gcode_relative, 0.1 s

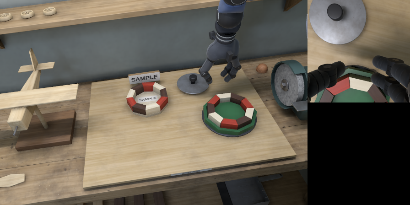R 722 -252 126, 14 -3 -99, -2 -100 3, 43, tips 0 -33 177, 15 31 178, -15 32 178. Base. Camera 60 167 737, 70 -17 -69, -31 -95 -8

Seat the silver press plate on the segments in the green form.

G91 G1 X22.9 Y11.6 Z-1.3 A0.0 B-1.5 C0.2 S42.7
